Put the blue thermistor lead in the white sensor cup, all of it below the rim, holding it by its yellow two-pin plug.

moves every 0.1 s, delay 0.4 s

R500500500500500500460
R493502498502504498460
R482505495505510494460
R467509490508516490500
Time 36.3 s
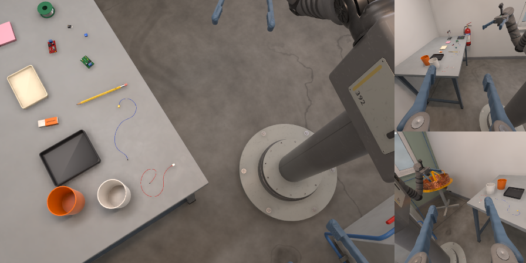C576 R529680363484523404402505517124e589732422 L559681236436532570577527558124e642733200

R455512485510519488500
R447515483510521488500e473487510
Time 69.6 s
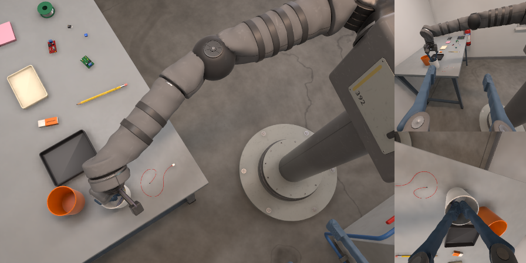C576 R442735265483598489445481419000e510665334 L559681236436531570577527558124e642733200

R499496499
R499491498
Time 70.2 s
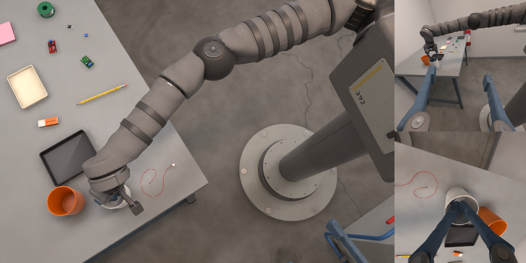C576 R442733265483598489445481419000e510665333 L559681236436532570577527558124e642733200

R501466502
hold
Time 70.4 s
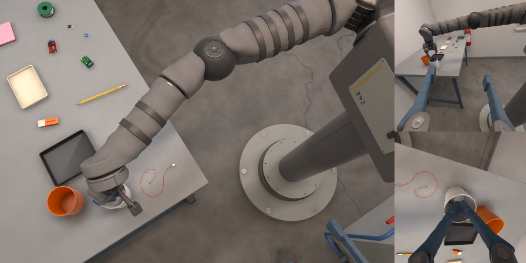C576 R442730264483598489445481419000e510663333 L559681236436532570577527558124e642733200

hold
hold
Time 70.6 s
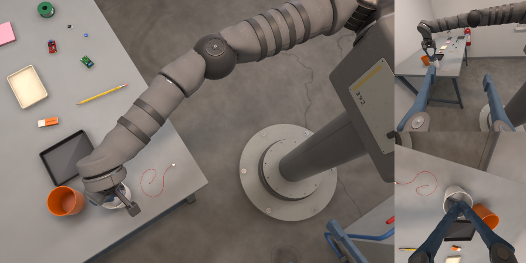C576 R442722264482598488445480419000e510659333 L559681236436531570577527558124e642733200

hold
R503486502497503502540
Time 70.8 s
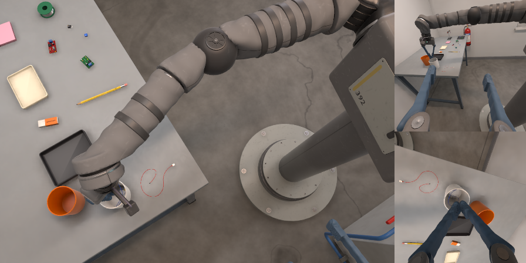C576 R442719265482598488445481419000e510656334 L559681236436531570577527558124e642733200

R507472504495506504540e489490534
R513462509493509505540
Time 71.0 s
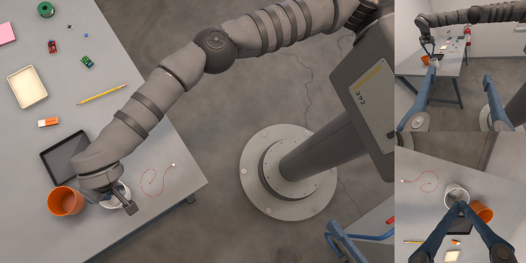C576 R442719265483598489445481419000e510656334 L559681236436531570577527558124e642733200

R519462512492510505540
R521468514492510505540
R520476514492510505540
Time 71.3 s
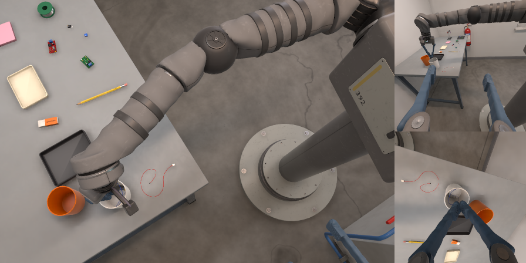C576 R442718265482598488444479420000e508655338 L559681236436531570577527558124e642733200

R516483511493510505533
R511489507494508504500
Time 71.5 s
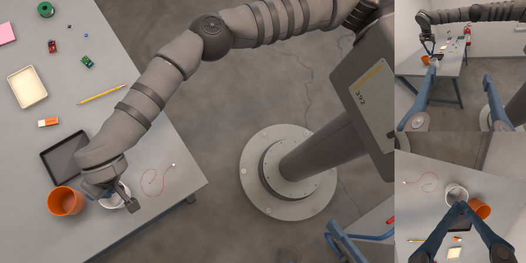C576 R445710267477596484440473425011e506653347 L559681236436531570577527558124e642733200

R507494504496505502500
R503497502498503501500
